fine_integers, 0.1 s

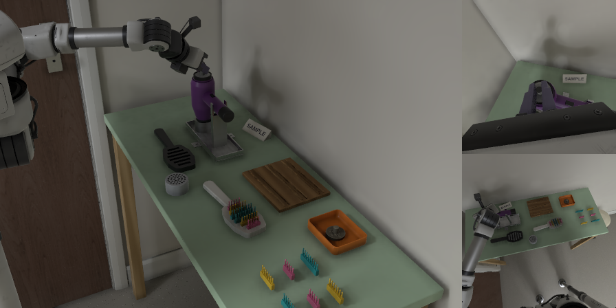R 852 97 199, 74 12 -66, 16 -99 0, 12. Base. Camera -103 -955 829, 60 59 -54, 70 -71 0
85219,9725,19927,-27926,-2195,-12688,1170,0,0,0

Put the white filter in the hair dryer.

85233,9729,19824,-27919,-2188,-12698,2370,7,-7,-1
